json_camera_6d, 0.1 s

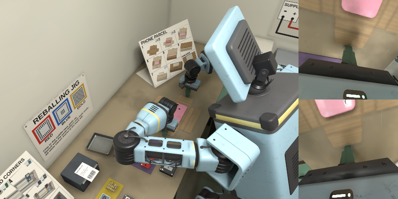R 231 -28 1426, 0 69 72, -88 -34 32, 0. L 80 180 1225, -1 71 71, 89 33 -32, 0. Base. Camera 1017, 0 -69 -72
{"right": {"position": [0.231, -0.028, 1.426], "rotation": [-0.469, 0.640, -0.609, -0.883, -0.340, 0.323], "gripper": 0.000}, "left": {"position": [0.080, 0.180, 1.225], "rotation": [0.458, -0.625, 0.632, 0.889, 0.328, -0.320], "gripper": 0.000}, "base": [0.000, 0.000, 0.000]}

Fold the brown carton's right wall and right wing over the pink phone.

{"right": {"position": [0.229, -0.023, 1.425], "rotation": [-0.468, 0.635, -0.614, -0.884, -0.338, 0.324], "gripper": 0.000}, "left": {"position": [0.082, 0.178, 1.231], "rotation": [0.460, -0.635, 0.621, 0.888, 0.331, -0.320], "gripper": 0.000}, "base": [0.000, 0.000, 0.000]}
